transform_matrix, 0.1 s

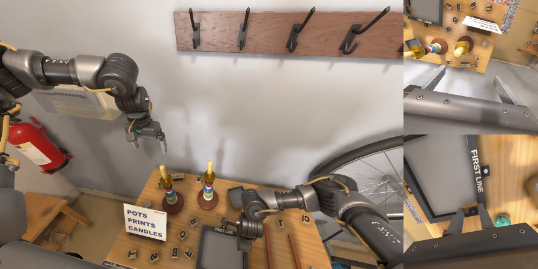R 332 -118 59, 0 -1 -100, 100 2 0, 33. L 472 292 426, 0 0 -100, 0 100 0, 110. Base. Camera 144 20 821, 74 15 -65, 19 -98 0
right matrix: -0.016 1.000 -0.002 0.332 1.000 0.016 -0.007 -0.118 -0.007 -0.002 -1.000 0.059; gripper: 0.033
left matrix: -1.000 0.000 -0.003 0.472 0.000 1.000 -0.002 0.292 0.003 -0.002 -1.000 0.426; gripper: 0.110
base: 0.000 0.000 0.000

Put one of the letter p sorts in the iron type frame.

right matrix: -0.016 1.000 -0.002 0.332 1.000 0.016 -0.007 -0.118 -0.007 -0.002 -1.000 0.053; gripper: 0.000
